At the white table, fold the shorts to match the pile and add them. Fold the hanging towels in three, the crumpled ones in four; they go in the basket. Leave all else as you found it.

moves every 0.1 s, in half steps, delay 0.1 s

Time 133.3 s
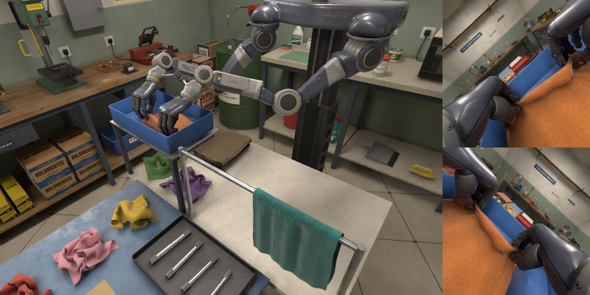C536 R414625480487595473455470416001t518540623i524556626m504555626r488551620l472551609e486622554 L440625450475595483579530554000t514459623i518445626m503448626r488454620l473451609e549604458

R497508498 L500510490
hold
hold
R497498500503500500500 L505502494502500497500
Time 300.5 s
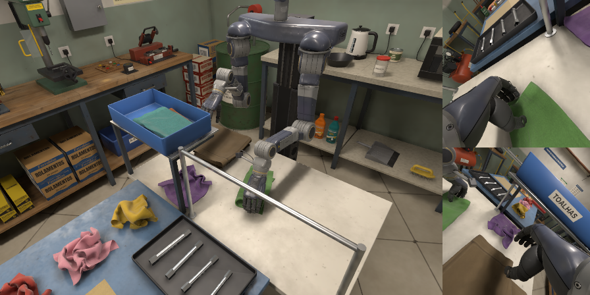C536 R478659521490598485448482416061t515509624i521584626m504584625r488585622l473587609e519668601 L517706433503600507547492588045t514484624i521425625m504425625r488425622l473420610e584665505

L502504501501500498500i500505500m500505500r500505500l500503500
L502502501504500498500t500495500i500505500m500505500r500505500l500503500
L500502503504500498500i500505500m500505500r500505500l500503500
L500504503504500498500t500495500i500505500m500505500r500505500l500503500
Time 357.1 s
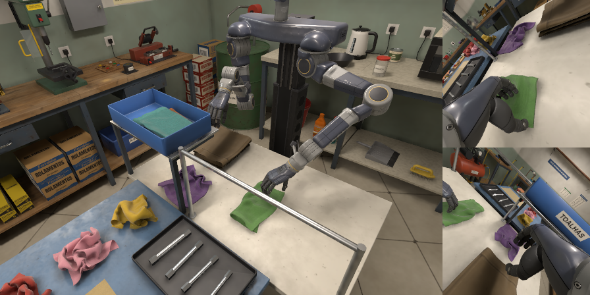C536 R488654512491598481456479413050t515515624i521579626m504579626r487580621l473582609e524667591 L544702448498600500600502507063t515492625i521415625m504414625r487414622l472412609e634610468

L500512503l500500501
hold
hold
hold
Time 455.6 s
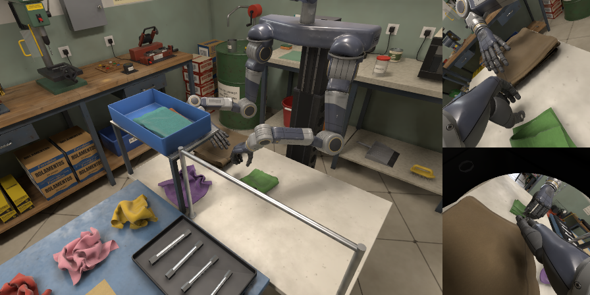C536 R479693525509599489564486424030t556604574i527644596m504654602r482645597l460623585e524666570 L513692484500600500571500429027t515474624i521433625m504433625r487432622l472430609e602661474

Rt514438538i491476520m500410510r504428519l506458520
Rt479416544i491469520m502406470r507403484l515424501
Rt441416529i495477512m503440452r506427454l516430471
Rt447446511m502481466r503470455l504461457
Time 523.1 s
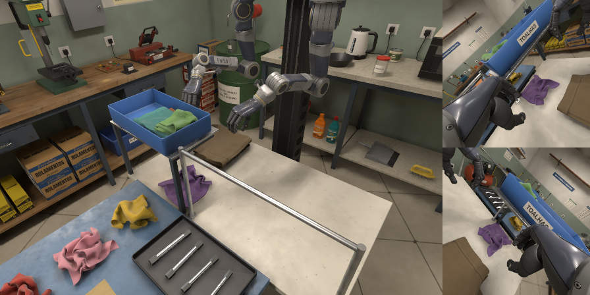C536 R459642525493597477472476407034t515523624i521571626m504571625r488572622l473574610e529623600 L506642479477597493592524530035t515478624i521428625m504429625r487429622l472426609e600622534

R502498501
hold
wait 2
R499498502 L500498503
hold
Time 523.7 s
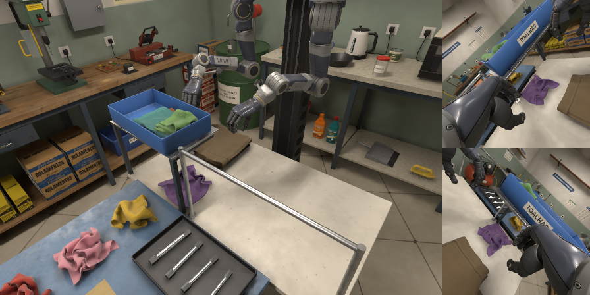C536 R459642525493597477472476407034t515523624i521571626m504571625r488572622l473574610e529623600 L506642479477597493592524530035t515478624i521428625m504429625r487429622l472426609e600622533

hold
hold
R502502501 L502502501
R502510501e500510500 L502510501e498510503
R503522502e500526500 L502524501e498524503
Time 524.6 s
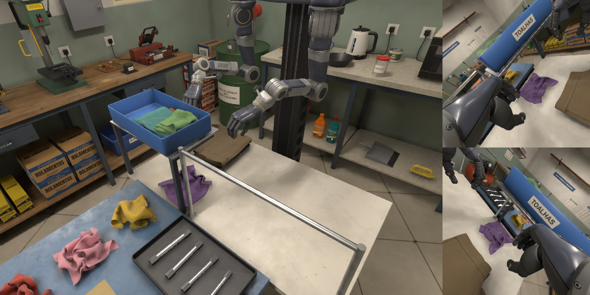C536 R459649526493597477472476407034t515523624i521571626m504571625r488572622l473574610e529630600 L506650479477597493592524530035t515478624i521428625m504429625r487429622l472426609e600629534

R502538501e500540500 L502540501e500540500
R502538501e500540500 L502538501e501540498
R502538501e500540500 L502538501e501540498
R502538501e500540500 L502540501e500540500
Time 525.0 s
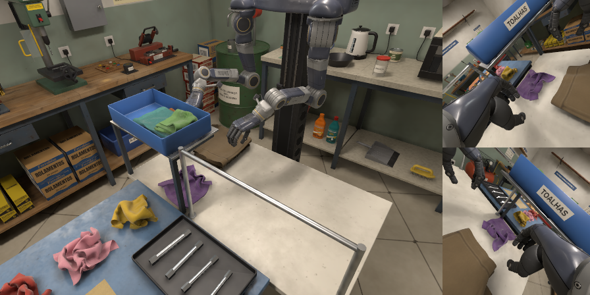C536 R459659525493597477472476407034t515523624i521571626m504571625r488572622l473574610e530638600 L506659479477597493592524530035t515478624i521428625m504429625r487429622l472426609e600638534

R500538503e500540500 L502538501e500540500
R502538501e498540499 L502538501e500540500
R502536501e497540500 L502536501e500540497
R502538501e499540502 L503538500e501540498
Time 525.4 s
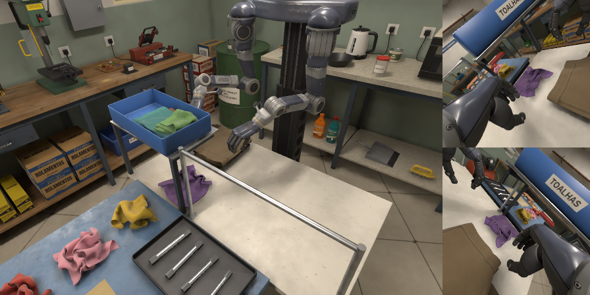C536 R459668525493597477472476407034t515523624i521571626m504571625r488572622l473574610e530647600 L506668479477597493592524530035t515478624i521428625m504429625r487429622l472426609e600647535

R502538501e500540500 L503536500e500540500
R502536501e498540499 L502536501e500540500
R502530501e496540499 L502530501e500540497
R502518501e493534500 L502518501e499534494
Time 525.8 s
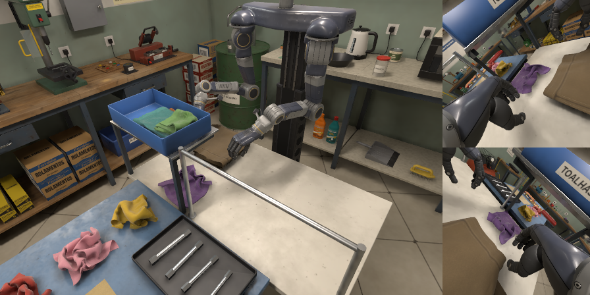C536 R459677526493597477472476407034t515523624i521571626m504571625r488572622l473574610e530656600 L506677479477597493592524530035t515478624i521428625m504429625r487429622l472426609e600655535

L502506501e501516496
Le501502498
hold
hold
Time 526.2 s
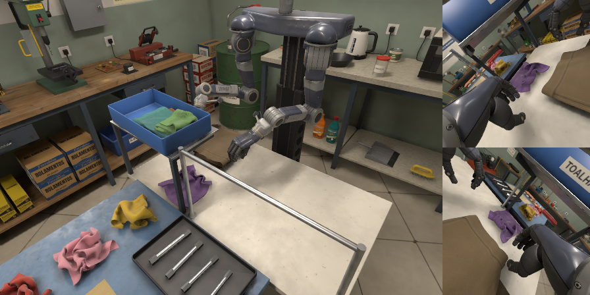C536 R459679525493597477472476407034t515523624i521571626m504571625r488572622l473574610e529660600 L506679479477597493592524530035t515478624i521428625m504429625r487429622l472426609e600660534

hold
R499502494500498500500t500501500i500499500m500499500r500496500l500495500 L496502499500494500500t500499500m500501500l500501500
R494502488500494500500t501510498i500494499m500497499 L487504498500488500500t500494499i500502499m500502499
R491502481500490500500t500503500i500496500m500497500l500499500 L479508495500480497500t500499500i500501500m499501500
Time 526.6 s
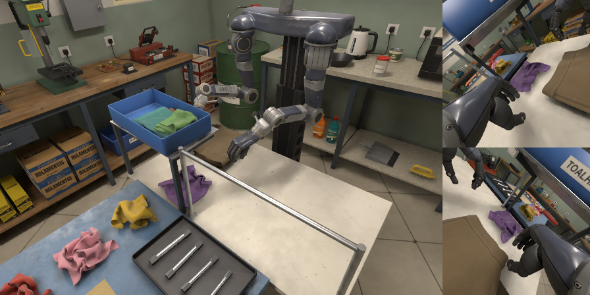C536 R458679525493597477473476407032t515523624i521570626m504570625r488570622l473572610e528660600 L505679479477597492591524533034t515478624i521429625m505429625r487429622l472427609e600659534

R488504476503488500500t500510498i500494499m500497499l500499500 L473510493501474496500t500495499i500502500m500502499
R487506473503486500500t501520494i500489497m500494498 L470510491502472497500t500502501i500500501m500500501
R488506472500484500500t500497501i500501500m500499500 L468510489502470497500m500499500
R488508472500484500500m500501501 L468512489502470497500m500499500
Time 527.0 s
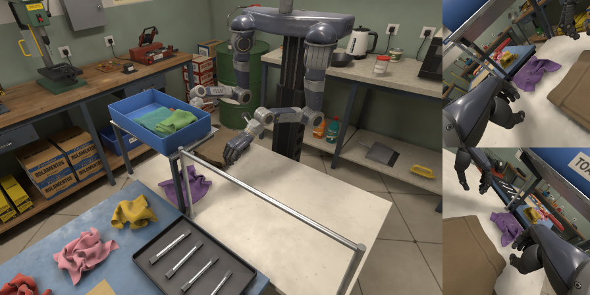C536 R455680519496597478482477404008t516540621i521560623m504565624r488568622l472570610e519661599 L499682477482598489584521550030t515475624i521430625m504430625r487429622l472427609e598660527

R488508472502486501500 L468512489502470497500t500501500
R490508473502486501500 L468512489504468498500
R492510474501484498500 L468512489505468496500
R492512474501484498500 L469514488505470496500
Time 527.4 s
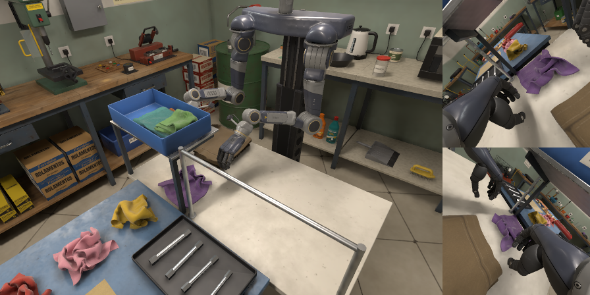C536 R453683513499598479494478403026t515526624i521567625m504567625r488568622l472570610e509660598 L491685474488598488571517569032t515477625i521430626m504430625r487429622l472427609e593660514

R492512474502484501500 L469514488505470496500
R493512475502484501500 L472514487505470496500
R495514476500486500500 L472514487507470497500
R495516476500486500500 L471516486508470496500
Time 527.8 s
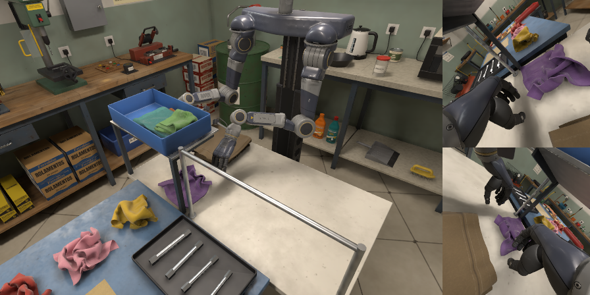C536 R451686507501598480506480402026t515526624i521567625m504567625r488568622l472570610e499658596 L485688471493599490554512584032t515477624i521430626m504430625r487429622l472427609e582657503

R498518476502484501500 L471516486509470494500
R498520476502484501500 L472516484510472497500
R498520476502486501500 L473516486511472498500
R498520479502486501500 L477516488512474497500
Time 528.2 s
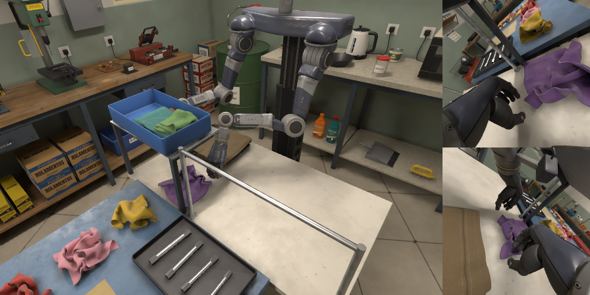C536 R449690502504598481517481403026t515526624i521567625m504567625r488568622l472570610e492655593 L478692468498600496534504594032t515477624i521430626m504430625r487429622l472427609e569652497

R501518481502486501500 L479514488510476497500
R501516486500490500500 L484512488508480499500
R503512490500492500500 L487508493506486499500
L495504496503494500500
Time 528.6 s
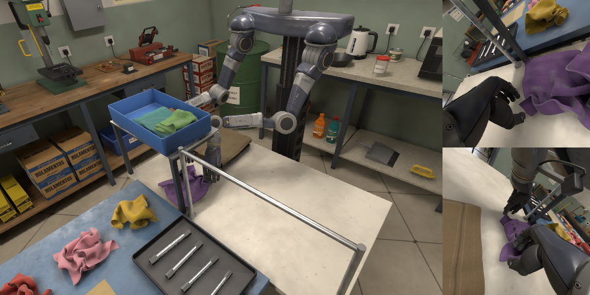C536 R449694498505598483526482405026t515526624i521567625m504567625r488568622l472570610e487653589 L473696465500600503517497598032t515477624i521430626m504430625r487429622l472427609e558647495

hold
hold
L502498501500500500500
hold
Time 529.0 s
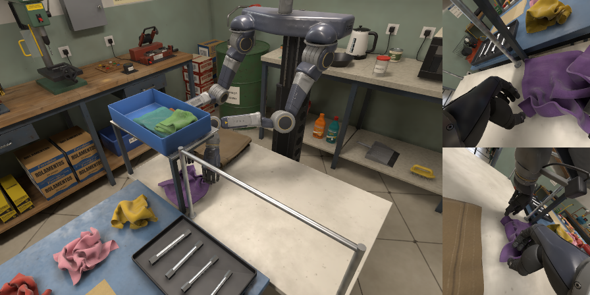C536 R449695497505598483527482405026t515526624i521567625m504567625r488568622l472570610e486652588 L473696465501600504516496599032t515477624i521430626m504430625r487429622l472427609e556645495

hold
R501504498 L503504500
R503510500502500501500 L503508500
R503516500 L503514500
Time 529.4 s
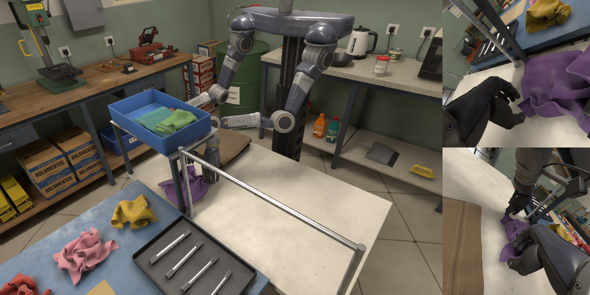C536 R449696497505598483527482405026t515526624i521567625m504567625r488568622l472570610e486652588 L473697465501600504516496599032t515477624i521430626m504430625r487429622l472427609e556645495

R503522500 L502516501
R503524500502500501500 L502520501
R502524501 L502520501
R502524501 L503520500
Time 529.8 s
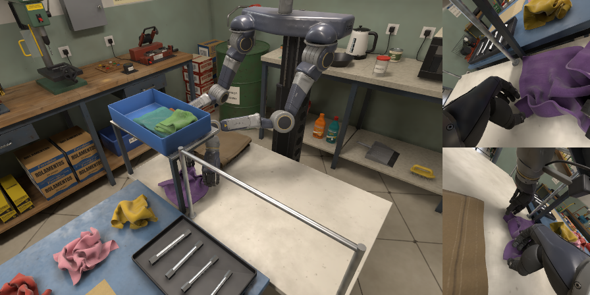C536 R449701497504599484527484405026t515526624i521567625m504567625r488568622l472570610e486652588 L473701465501600504516496599032t515477624i521430626m504430625r487429622l472427609e556645496

R503522500502500501500 L501518498
R503518500 L501514498
R503510500 L501510498
R502504501
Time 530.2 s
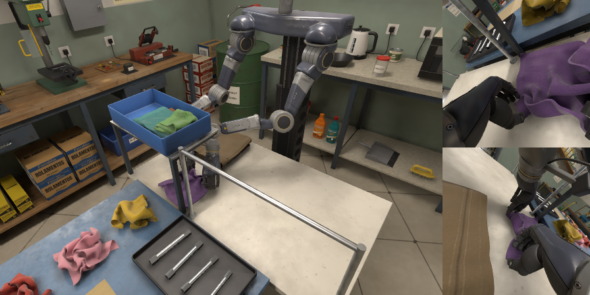C536 R449705497504599485527485405026t515526624i521567625m504567625r488568622l472570610e486652587 L473705465501600504516496599032t515477624i521430626m504430625r487429622l472427609e556645496

hold
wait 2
R503500500498500499500t500506500i500496500m500495500r500495500l500495500 L503500502t500495500i500506500m500504500r500506500l500505500
L502498504499500502500
R503500500496500499500i500496500m500495500r500494500l500494500 L502498504497500500500t500495500i500506500m500504500r500506500l500505500
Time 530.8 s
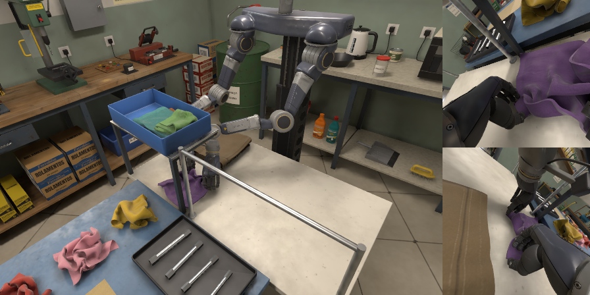C536 R449705497504599485527484405024t515527624i521566625m504566625r488567622l472569610e486652587 L473705465501600504516496599030t515476624i521431626m504430625r487430622l472429609e556645496

R503498500496500499500t500504500i500496500m500495500r500495500l500494500 L502498504497500500500t500495500i500506500m500504500r500506500l500505500
R502498501496500499500t499504500i500496500m500495500r500495500l500494500 L502498504497500500500t500495500i500506500m500504500r500506500l500505500
R502498501494500498500t499504500i500495500m500495500r500494500l500494500 L505498504497500500500t500495500i500507500m500504501r500506500l500505500
R502498501492500497500t500505500i500495500m500495500r500494500l500494500 L505498504497500500500t500495499i500507499m500505500r500506500l500505500
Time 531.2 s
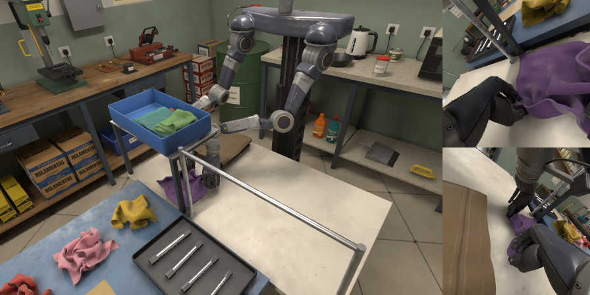C536 R449706497505598482527482406011t515534624i521560625m504559625r488560622l472560610e487653587 L473705465500600502516498599017t515470625i521439626m504436625r487438622l472436609e556646497

R502496501491500499500t500505500i500495500m500495500r500494500l500494500 L502498504494500501500t500495500i500507500m500505500r500506500l500505500
R502496501493500500500t500505500i500495500m500495500r500494500l500494499 L501496506493500503500t500495500i500506500m500506500r500506499l500505500
R502498501494500498500t500505500i500495500m500495500r500494500l501494499 L502496504493500503500i500507499m500505500r500506499l500505500
Rt500506500i500495500m500494500r500494500 L503498502494500501500t500494500i500508498m500506500r500506500l500505500
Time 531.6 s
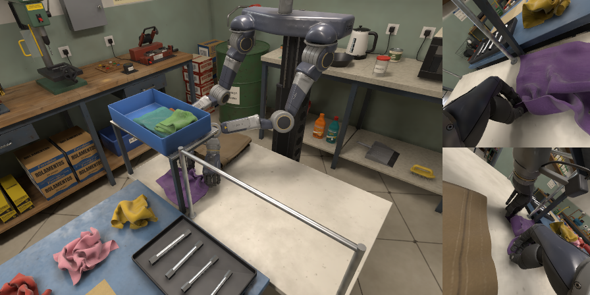C536 R449705497506597477527476407000t515539625i521554626m504553625r487552622l472553609e488653588 L473705466499600499516501599006t515465625i521446627m504442626r487446622l472442609e557646497

Rt500506500i500494499 L503500502494500501500t500492499m500506499r501505500l500505500
Rt500506499i500494498 Lt500497499i500504499m500507499l501505500
Rt502517493i499489496m501495497 L502498501m500507499l501504500
Rt504534485i498481492m501491495 Lt500494498m500505499r500501500
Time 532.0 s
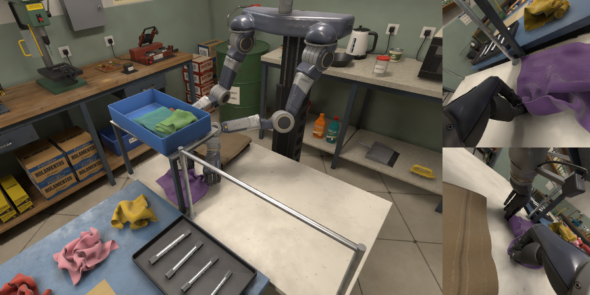C536 R449705497507597475526474407000t515542626i521551626m504548626r487547622l473549609e488653588 L473704466499600495515505599003t515466626i522448626m504447626r488452622l472448609e557647498

Rt506543476i497474487m502488493 Lt501477493i499511496m500504497
Lt504463485i498518492m501507495l500501500
Lt506454476i497524488m501510493
Rm503490494
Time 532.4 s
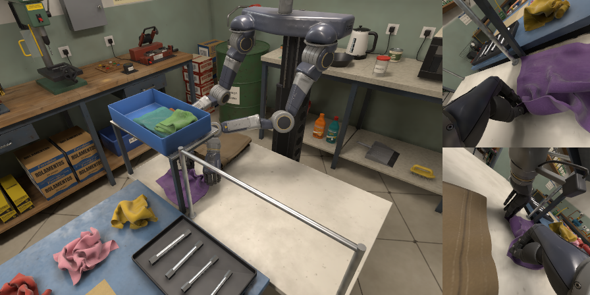C536 R449705497507597475527474407000t513549624i522550626m503546625r487546622l473549609e488653588 L473704466499600495515505599001t515464626i522448626m504448626r488453622l473451609e557647498

Li498526487m501512493
Lt506456476
hold
L503500500
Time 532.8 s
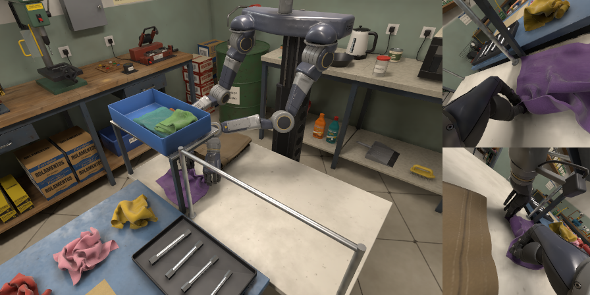C536 R449705497507597475527474407000t513549623i522550626m503546625r487546622l473549609e488653588 L473704466499600495515505599000t516463625i522447626m509449625r488453622l473451609e557647498

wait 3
R502494501t507532482i497480490m502492495r500502500l499502501
R502488501t504511493i499493496m501502498r499511501l498508501
R502482504t502487500i500510499m501518502r499515500l499515501
R500478507t501477501i499514500m500515501r500515500l500516500
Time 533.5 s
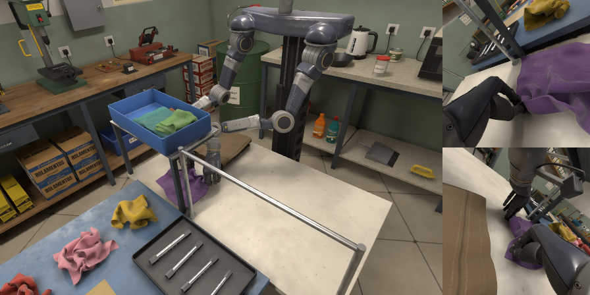C536 R449704497507597475526474407000t514550623i522552626m503548625r487550622l472552610e488653588 L473705466499600495515505599000t516463625i522447626m509448626r488453622l473451609e557647498

R501476508i500512500m500511501r501508499l501510499
R501476508502500501500i499508500m500508499r501507499l501507499
R501478508506500502500
R499478509506500502500
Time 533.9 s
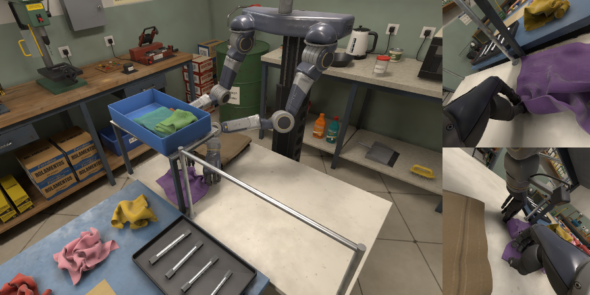C536 R449700498507597476527475407022t515528624i522566626m503563625r488565621l472567609e488654589 L473704466499600495515505599000t516463625i522447626m509448626r488453622l473451609e557647498

R499482509504500501500
R501488506504500501500
R502492501
hold
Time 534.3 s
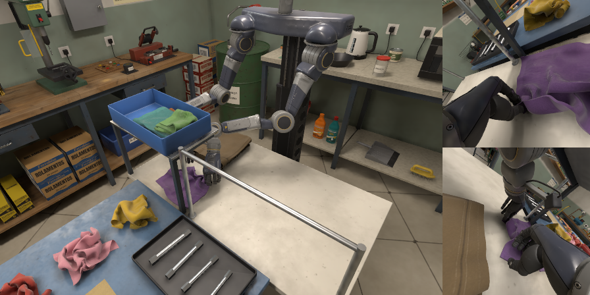C536 R448696500506598480527479406026t515527624i521567625m504567625r488568621l472570609e488653590 L473705466499600495515505599000t516463625i522447626m509448626r488453622l473451609e557647498

hold
R505492511500504500500t500498500i500502500m500502500r500502500l500502500 L512490497497502500500
R508482520500510500500 L520478492496506499500e525510489
R512472528500514500500i500502500 L530468490494510501500e538516488
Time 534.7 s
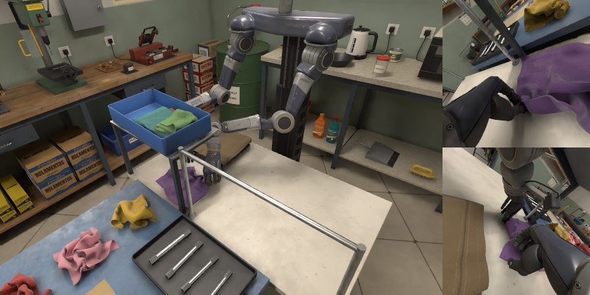C536 R448695501506598480526479406026t515526624i521567625m503568625r488568621l472570609e489654590 L474704466499600494516506599000t516463625i522447626m509448626r488453622l473451609e558647498

R515468531500516500500 L537460487493512503500
R520470530500518500500 L545458486494516501500m496512494
R526474529500520500500 L549456484496518499500
R531478522501520498500 L550458482496518502500
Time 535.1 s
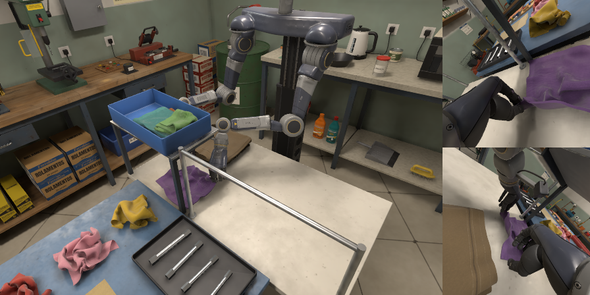C536 R451689507503598479514479403029t515525624i521569625m503569625r488569621l472571609e497657595 L481696463497599490525510596000t516462625i522447626m507448626r488453622l473451609e569652496

R535480516501518496500 L550458482496518502500i496527486
R539482511499518494500 L553460482497518500500t505456475
R540482509499518494500 L555460483497518500500i496528486
R543484506500516493500 L553460484499518502500
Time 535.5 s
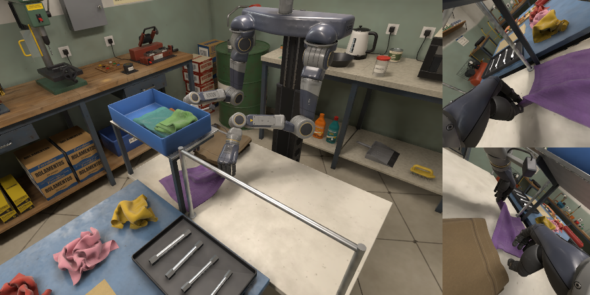C536 R459685511503598479499479402030t515525624i521569625m503569625r488569621l472571609e509660597 L492687459495599488538513592000t516462625i522446627m501450625r488453621l473451609e581657500

R545486503500516493500 L553460484500518500500
R544488500500516493500 L553460484498518499500
R543488499500516493500 L553460484498518499500
R541486498500514493500 L552458486500518500500
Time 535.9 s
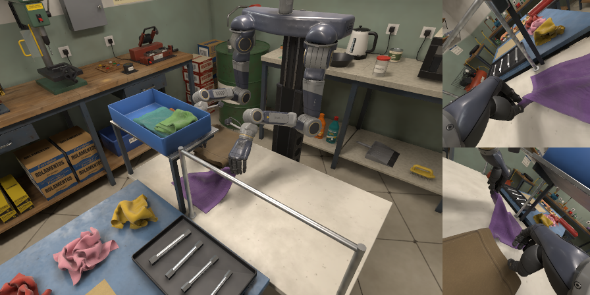C536 R468682511505597478485479403030t515525624i521569625m503569625r488569621l472571609e518661599 L503678455493599488550514585000t516462625i522446627m502450625r488453621l473451609e590659507

R541486498500512493500 L549458486500518500500
R542488496499512492500 L551456485500516500500
R544488494499512492500 L549456486500516500500
R545488493499512492500 L549456486500516500500
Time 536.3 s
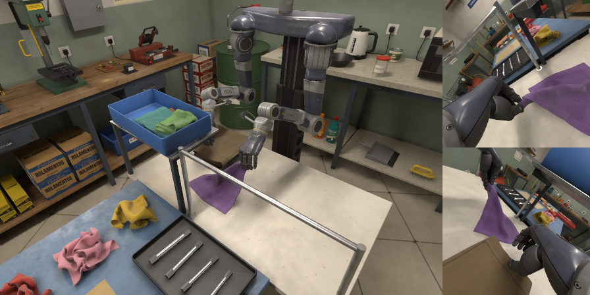C536 R477679510509597477474480405030t515525624i521569625m503569625r488569621l472571609e525660601 L514669451491599489561514578000t517462625i522446627m502450625r488453621l473451609e593660512

R547488490499512492500 L551456488500516500500
R545490488499512492500 L551454488500516500500
R547492487499510492500 L549454486500516500500
R545494483499510492500 L548456488501516498500
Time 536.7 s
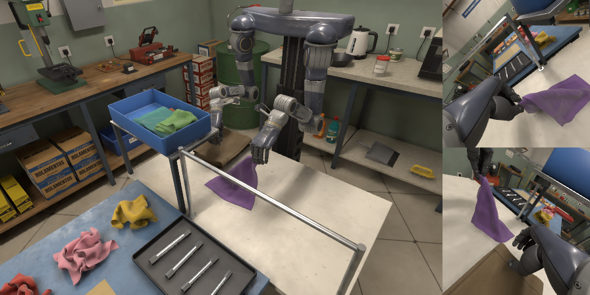C536 R487677508513596475464481408030t515525624i521569625m503569625r488569621l472571609e530660603 L525659448489599490570515570000t517462625i522446627m502450625r488453621l473451609e594660512

R543496482498512489500e510498503 L550456489501516498500e510492463
R544496480498512489500 L550456489500516500500
R542498479497512488500 L553456489500518500500
R545500478495510486500 L553456489500518500500
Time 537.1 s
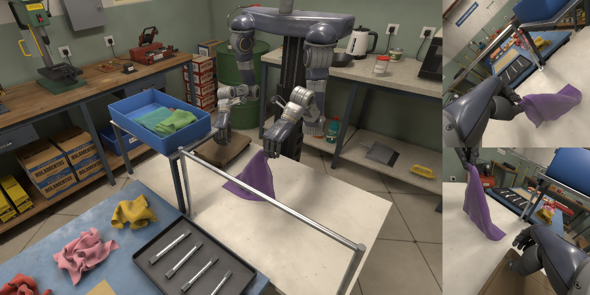C536 R496676503518595473455483412030t515525624i521569625m503569625r488569621l472571609e532659605 L536650445489599491578514561000t517462625i522446627m502450625r488453621l473451609e596659504

R544500477495510486500 L551458490500518500500
R542500476496510485500 L547460492500516500500
R538500475495510486500 L543464492500516500500
R530500480495508489500 L535470493501514498500
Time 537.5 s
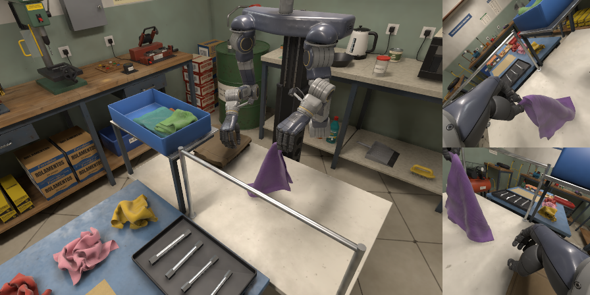C536 R506676497525591468447486417030t515525624i521569625m503569625r488569621l472571609e531659605 L547640443487599493585515550000t518462625i522446627m502450625r488453621l473451609e599656495

R522500486496506492500 L527478497501510498500
R512498494498502496500 L514488501
hold
hold
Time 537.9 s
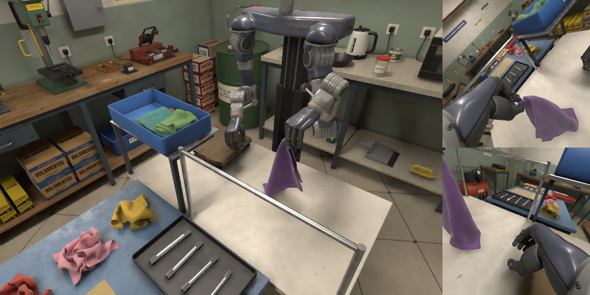C536 R511676493529589465442487419030t515525624i521569625m503569625r488569621l472571609e529660605 L553636441487599494589514544000t518462625i522446627m502450625r488453621l473451609e601653490

hold
hold
hold
L498498503
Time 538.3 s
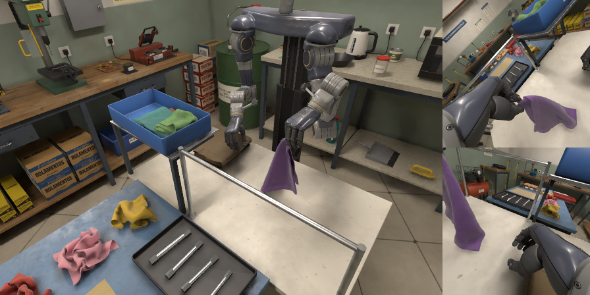C536 R511676493529589465442487419030t515525624i521569625m503569625r488569621l472571609e529660605 L553636441487599494589514544000t518462625i522446627m502450625r488453621l473451609e601653490

R498500503 L496498505
hold
hold
hold
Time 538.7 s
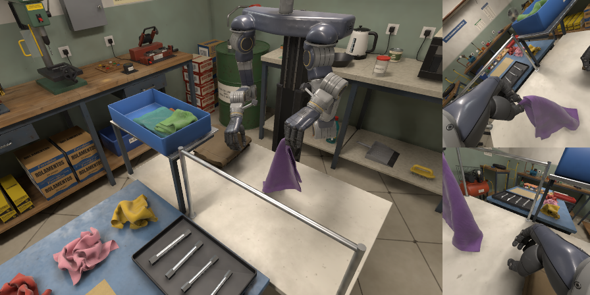C536 R511676493529589465442487419030t515525624i521569625m503569625r488569621l472571609e529660605 L552636441488599494589514544000t518462625i522446627m502450625r488453621l473451609e601653490

hold
hold
hold
hold
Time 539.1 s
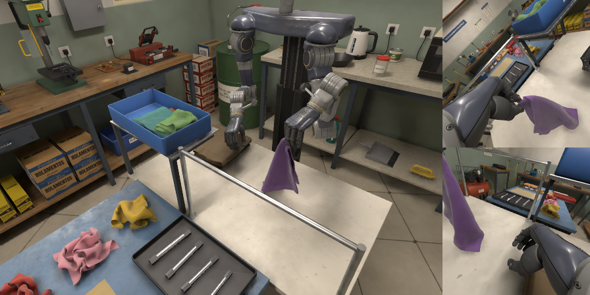C536 R511676493529589465442487419030t515525624i521569625m503569625r488569621l472571609e529660605 L552636441488599494589514544000t518462625i522446627m502450625r488453621l473451609e601653490

hold
hold
hold
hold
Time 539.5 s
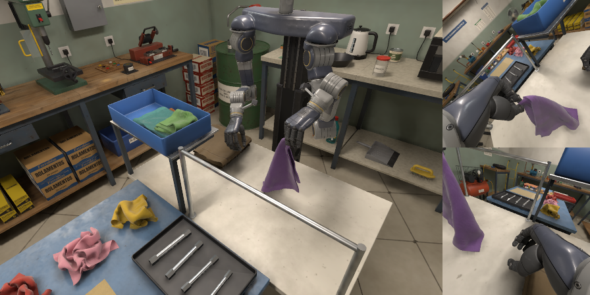C536 R511676494529589465442487419030t515525624i521569625m503569625r488569621l472571609e529660605 L552636441487599494589514544000t518462625i522446627m502450625r488453621l473451609e601653490

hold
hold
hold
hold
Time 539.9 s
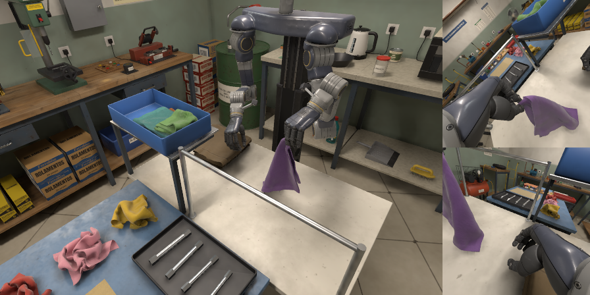C536 R511676494529589465442487419030t515525624i521569625m503569625r488569621l472571609e529660605 L552636441487599494589514544000t518462625i522446627m502450625r488453621l473451609e601653490

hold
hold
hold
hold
